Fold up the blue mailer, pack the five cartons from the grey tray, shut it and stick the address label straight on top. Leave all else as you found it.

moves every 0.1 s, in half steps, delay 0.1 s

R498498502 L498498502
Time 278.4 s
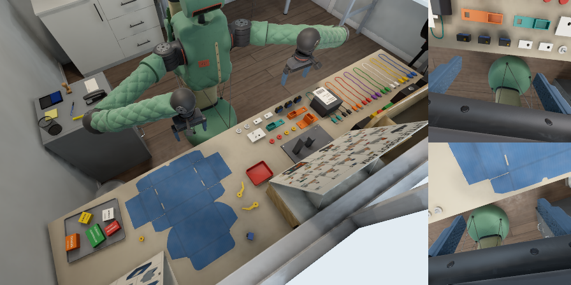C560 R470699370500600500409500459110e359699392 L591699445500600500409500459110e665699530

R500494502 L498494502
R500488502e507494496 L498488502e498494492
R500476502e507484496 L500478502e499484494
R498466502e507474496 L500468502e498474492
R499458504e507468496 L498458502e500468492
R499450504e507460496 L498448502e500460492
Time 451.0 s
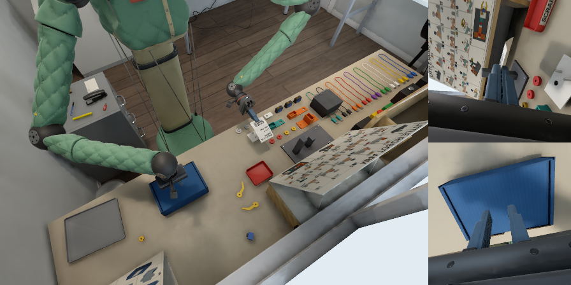C560 R454723321500600500413499451026e333673358 L544724400549518415491598516000e601644508

L391496428e450560397
L389496429498500500500e442560396
L389494429498500498500e436556398
L394496430e433552402
L394496430e429548405
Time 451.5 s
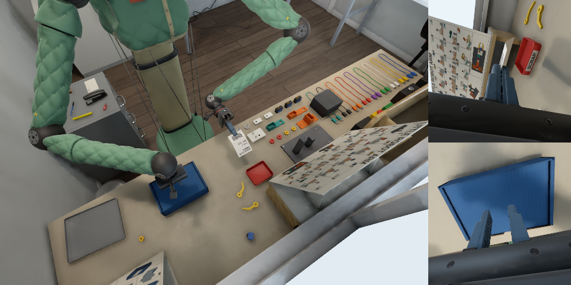C560 R454723320500600500413499451026e333673358 L516724380549516414492599514000e588660483

L394496430498500500500e426544408
L391496428e419542408
L393496428498502498500e416538412
L396496431e414534419
L397498435e411530424
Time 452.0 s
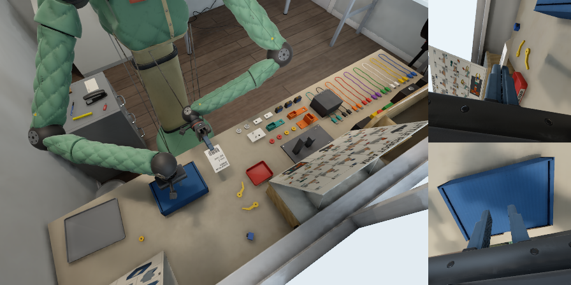C560 R453723320500600500413500451026e333673358 L488723361549514414493599513000e568672459

L395502436498500500500e403530426
L398508441498500498500e403528434
L399512443498500498500e399526437
L399512443496500499500e396524442
L399512443e395520446
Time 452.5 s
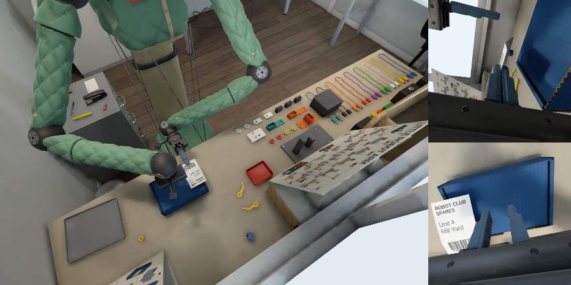C560 R453723320500600500413500451026e333673358 L464725345549512414494599511000e543680441

L420508457498502500500
L461502480
L494498499
L503496505500500500500
hold
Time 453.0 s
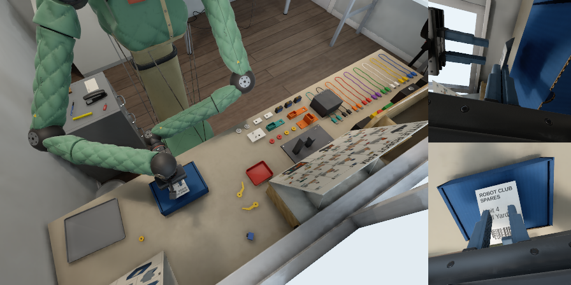C560 R453723320500600500413500451026e333673358 L445728334549510413495599509000e527683433

hold
hold
hold
L503498503
hold
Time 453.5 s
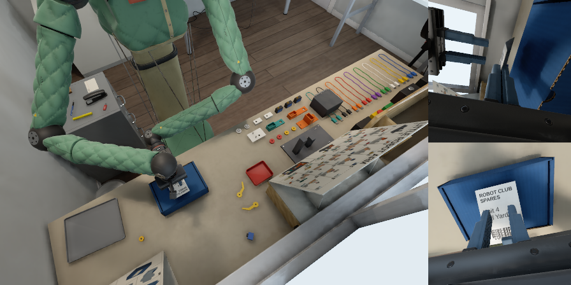C560 R453723320500600500413500451026e333673358 L445728335549511414495599509000e527683433

hold
hold
hold
R502506500 L498510502500502500500
R503516497 L499522504500504500500
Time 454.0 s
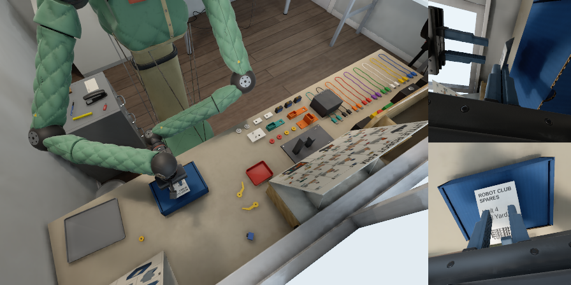C560 R453723320500600500413500451026e333673358 L446728335549511414495599509000e527683433

R505520497 L499532506504504501500
R505520497 L499532506509502504500
R503520497 L498534509517500511500e493508506
R503520497 L496534511522500514500
R503518497 L496520509516500509500
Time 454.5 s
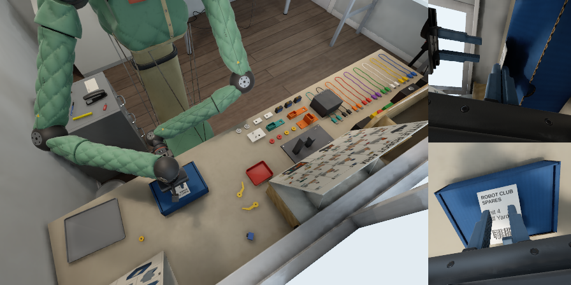C560 R454728319500600500413500451026e335675359 L445736335547518414492598516000e527685436

R503518497
R502510500
hold
hold
hold
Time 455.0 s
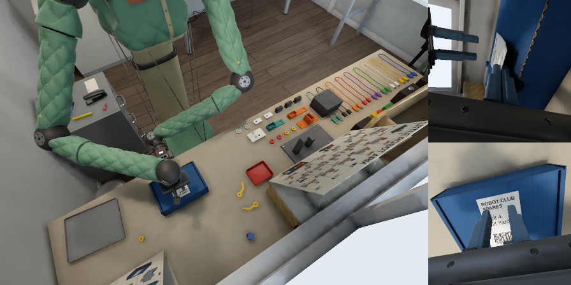C560 R455732318500600500413500451026e336676359 L445739336546526415488597523000e527686437

hold
R503496503
R503496505 L503496503
hold
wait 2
R503516503
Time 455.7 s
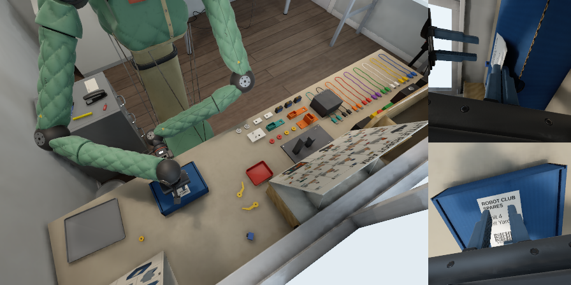C560 R455732318500600500413500451026e336676359 L445739336546526415488597523000e527686437

R502536502
R501542504
R500534502
R500524502
R500516502
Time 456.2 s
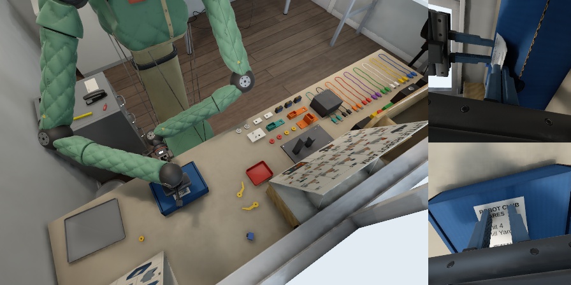C560 R456741318500600500413500451026e337678361 L445739336546526415488597523000e527686437

R500508502
hold
L500498502
hold
L500498502500500500514
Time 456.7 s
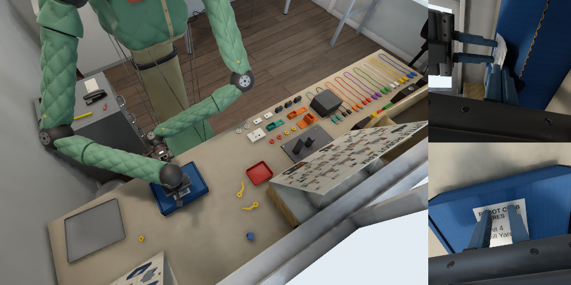C560 R456742318500600500413500451026e337679362 L445739336546526415488597523000e527686437

R498506502500500500500 L500496502500500500509
hold
hold
L499496506
L490496521
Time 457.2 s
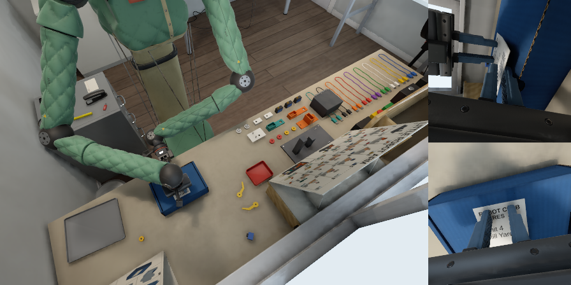C560 R456742318500600500413500451026e337679362 L445739336546526415488597523008e527686437

L485492540
L499478560e520502516
L524462570e546492522
L549448579e571484531
L563440580e583480539
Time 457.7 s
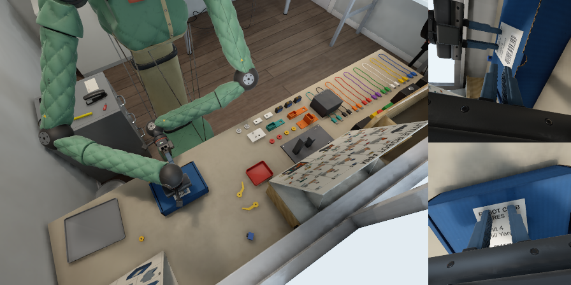C560 R456742318500600500413500451026e338679362 L446734349546526415488597523008e532686441

L571436578e585476542
L568440575e581474541
L544460549e549482526
R498506502 L517482521
hold
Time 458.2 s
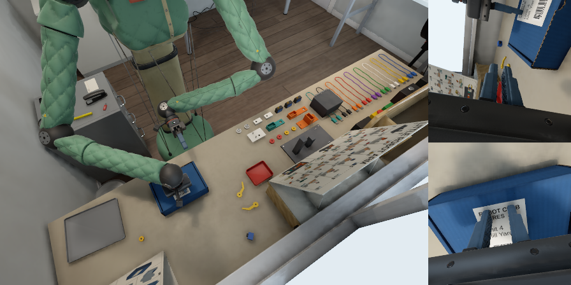C560 R456742318500600500413500451026e337679362 L461721365546526415488597523008e552681451

hold
hold
hold
R494486512
R489468523
